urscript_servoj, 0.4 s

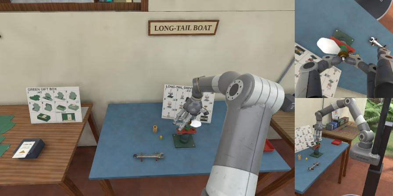R joints 31 42 24 87 -34 68 -141, 648 -140 229, -3 6 -100, -48 88 7, 9, tips 0 -19 158, 30 106 171, 0 14 160, -30 95 176. Torso joints 807. Base. Camera 25 154 928, 78 -2 -63, -3 -100 0
servoj([0.5443, 0.7327, 0.4212, 1.5117, -0.5914, 1.1829, -2.4610])
rq_move(239)
set_thumb([0.000, -0.019, 0.158])
set_index([0.030, 0.106, 0.171])
set_middle([0.000, 0.014, 0.160])
set_ring([-0.030, 0.095, 0.176])
set_torso([0.807])
set_base([0.000, 0.000, 0.0000])

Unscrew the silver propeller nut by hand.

servoj([0.5397, 0.7297, 0.4115, 1.5164, -0.5781, 1.1723, -2.4130])
rq_move(233)
set_thumb([0.000, -0.021, 0.158])
set_middle([0.000, 0.016, 0.160])
set_base([0.000, 0.000, -0.0003])
